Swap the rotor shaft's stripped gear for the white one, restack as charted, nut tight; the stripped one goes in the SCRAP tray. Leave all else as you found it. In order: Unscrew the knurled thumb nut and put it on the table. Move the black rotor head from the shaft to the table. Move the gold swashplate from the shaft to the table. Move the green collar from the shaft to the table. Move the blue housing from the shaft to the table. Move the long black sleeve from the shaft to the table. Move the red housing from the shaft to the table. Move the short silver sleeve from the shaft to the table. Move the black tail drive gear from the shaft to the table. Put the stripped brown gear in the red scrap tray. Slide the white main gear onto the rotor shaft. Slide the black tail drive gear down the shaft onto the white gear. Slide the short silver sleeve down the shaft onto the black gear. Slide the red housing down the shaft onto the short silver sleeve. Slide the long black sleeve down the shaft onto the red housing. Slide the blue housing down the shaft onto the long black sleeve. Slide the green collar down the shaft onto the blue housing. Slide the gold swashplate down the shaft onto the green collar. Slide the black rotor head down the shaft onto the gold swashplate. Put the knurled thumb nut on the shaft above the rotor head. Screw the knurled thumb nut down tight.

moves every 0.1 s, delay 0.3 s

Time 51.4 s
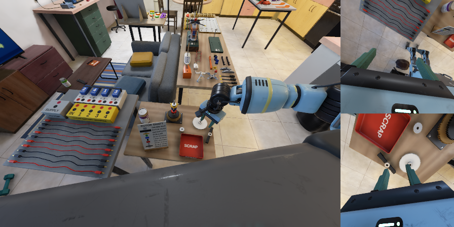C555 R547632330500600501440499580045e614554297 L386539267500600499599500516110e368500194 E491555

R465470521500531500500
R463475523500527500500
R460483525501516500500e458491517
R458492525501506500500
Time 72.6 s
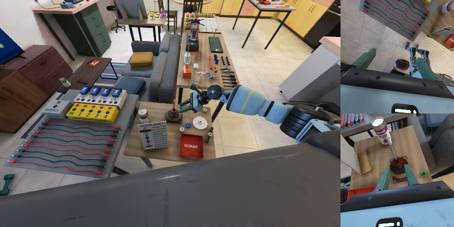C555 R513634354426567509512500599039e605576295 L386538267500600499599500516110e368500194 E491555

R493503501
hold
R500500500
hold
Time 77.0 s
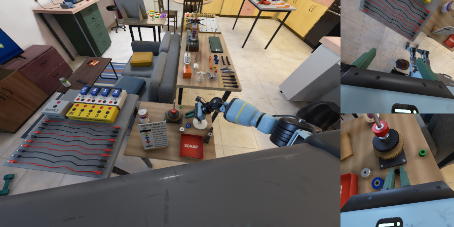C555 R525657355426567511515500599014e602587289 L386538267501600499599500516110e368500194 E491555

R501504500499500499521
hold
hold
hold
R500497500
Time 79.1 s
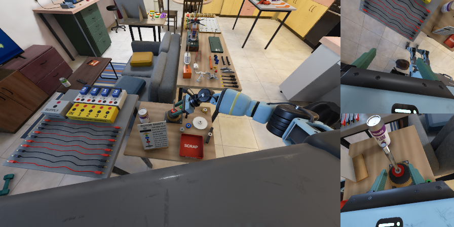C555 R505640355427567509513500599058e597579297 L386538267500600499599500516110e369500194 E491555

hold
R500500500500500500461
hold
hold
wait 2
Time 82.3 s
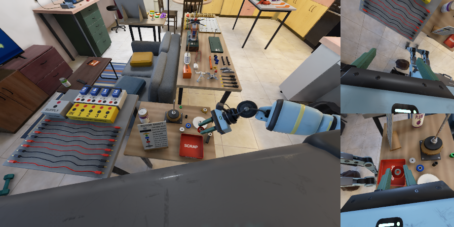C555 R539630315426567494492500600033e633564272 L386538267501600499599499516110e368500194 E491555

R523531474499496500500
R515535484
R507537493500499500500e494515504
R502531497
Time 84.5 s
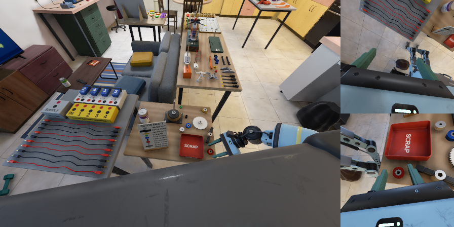C555 R555655297427567488484500599055e637567262 L386538267501600499599500516110e368500194 E491555

R473490544500506500500
R472494545500507500497e481513527
R472496545500507500500e479512528
R471496546501507500500e477512528
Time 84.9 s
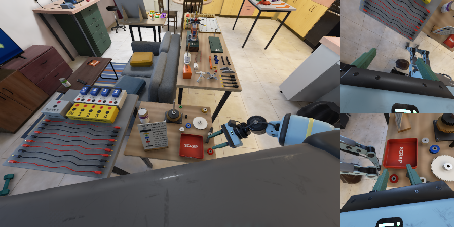C555 R551642306426567491488500599049e637563264 L386538267500600499599500516110e368500194 E491555

R471497545500507500500e475511528
R472496545500507500495
R472496545500507500500
R471496544501507500500
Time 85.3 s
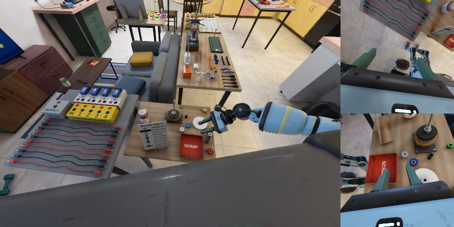C555 R539640326426567499498500600046e628569276 L386538267500600499599500516110e368500194 E491555

R471499536501506500500
R470502527501504500500
R468505516
R468507510500501499500
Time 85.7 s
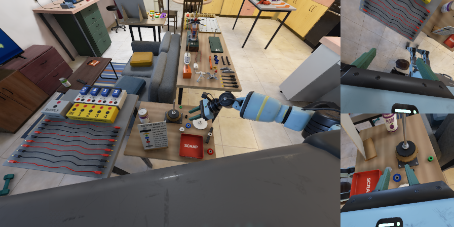C555 R526638346426567506508501600041e616573288 L386538267500600499599500516110e368500194 E491555

R472508506
R476507504
R481507502
R487505501
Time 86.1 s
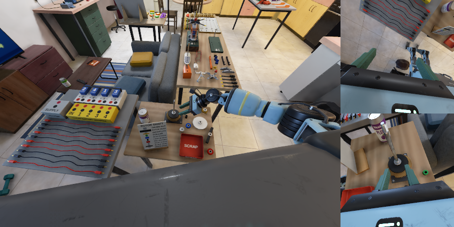C555 R512640354426567508512500599041e603577296 L386538267500600499599500516110e368500194 E491555

R494503500
R498501500
hold
hold
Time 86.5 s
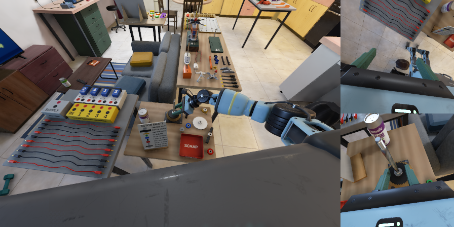C555 R504642355427567509512500599041e596579298 L386538267500600499599500516110e368500194 E491555

hold
R500500500500500500469
hold
hold
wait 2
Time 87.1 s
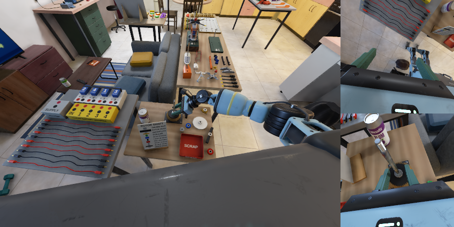C555 R503643355427567509512500599040e595579298 L386538267501600499599500516110e368500194 E491555

hold
R500500500500500500495
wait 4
R500492500
R500482500
R500471500
R500464500e512478505
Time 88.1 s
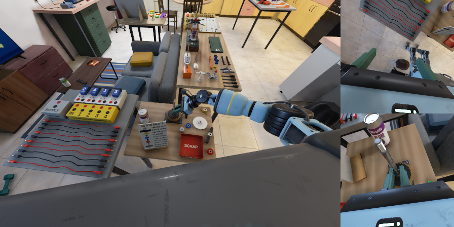C555 R503643355427567509512500599014e595579298 L386538267501600499599500516110e368500194 E491555

R500460500e512475505
R500458500e511477504
R500458500e510478503
R499460497e509480502
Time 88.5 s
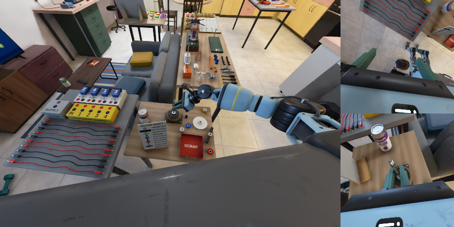C555 R503634355427567509512500599014e599572300 L386538267501600499599500516110e368500194 E491555

R499468487500498501500e510484499
R499481475500495501500
R499505469500493500500
R499528469500493500500
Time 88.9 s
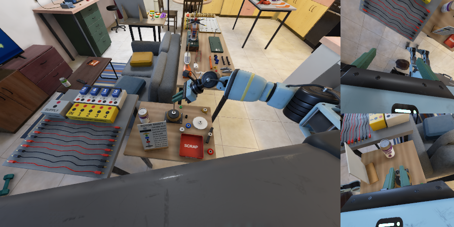C555 R503613355427567509512500599014e604562301 L386538267501600499599500516110e368500194 E491555

R498541473499493500500
R499545477500493500500
R499546478500493500500
R499545478500494500500
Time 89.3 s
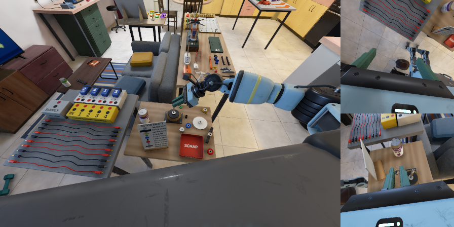C555 R503614343426567503504500600014e608563299 L386538267501600499599500516110e368500194 E491555

R499544482500495500500
R500544486500496500500
R501542492
R500537497500499500500e489517496
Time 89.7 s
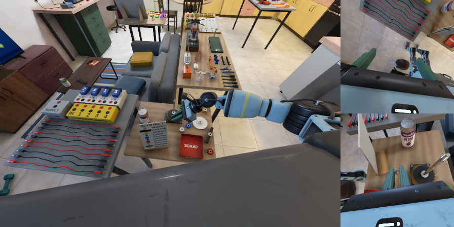C555 R502634333426567495494500600014e606573296 L386538267501600499599500516110e368500194 E491555

R500529499
R500521499
R501514500
R500510500
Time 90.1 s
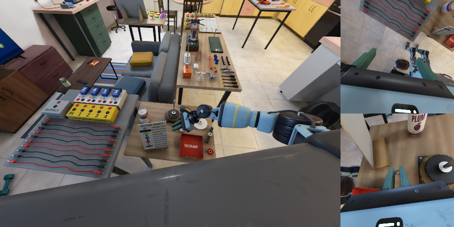C555 R502652329426567492490500599014e601583293 L386538267501600499599500516110e368500194 E491555

R500505501
R501504500
hold
hold
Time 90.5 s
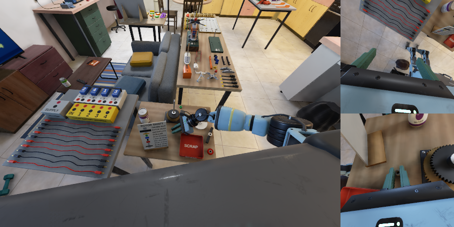C555 R502658329426567492489500599014e599587292 L386538267500600500599500516110e368500194 E491555

R501502499
R501500500500500499521
hold
hold
R500499500
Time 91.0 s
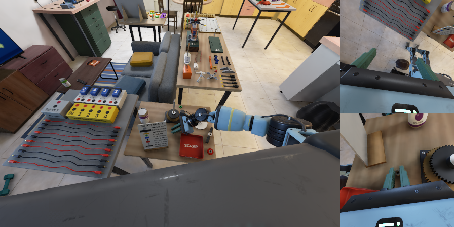C555 R502658329426566492490500599014e599587292 L386538267501600499599500516110e368500194 E491555

R500497500
R502490500
R504480501
R507467504500501500500
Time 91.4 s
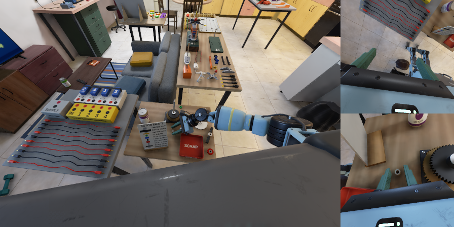C555 R502658329426567492489500599035e599586292 L386538267501600499599500516110e368500194 E491555

R512461510500502500507
R522470524500506500500
R529483538500511500507
R529492545500514500500
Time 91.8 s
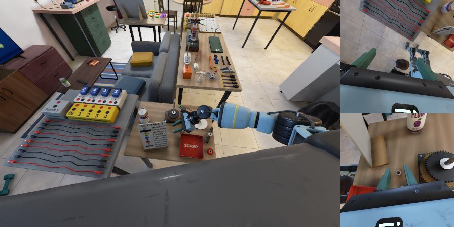C555 R504650330426567493490500600035e603581293 L386538267501600499599500516110e368500194 E491555

R522497544500513500500
R501504532500508500500
R480508520500504500500
R471509510
